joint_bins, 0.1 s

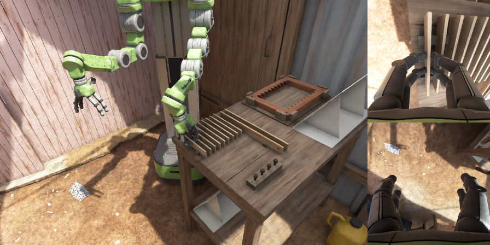R joints 15 5 79 32 114 155 17, 543 -322 139, 0 0 -100, 15 99 0, 126, tips 18 -74 147, 18 74 147, -18 74 147, -18 -74 147. L joints -6 43 18 38 114 143 82, 622 179 40, -18 19 -97, -68 69 26, 1, tips 19 7 146, 18 -10 146, -18 -9 146, -18 7 146. Torso joints 678. Base. Camera 1407 314 722, -79 -16 -59, -15 99 -7

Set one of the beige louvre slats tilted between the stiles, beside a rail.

128 128 128 128 128 128 128 255 128 128 128 128 128 128 128 128 128 128 128 128 128 124 141 124 118 140 117 1 128 128 128 128 128 128 128 128 128 128 128 128 128 128 128 128
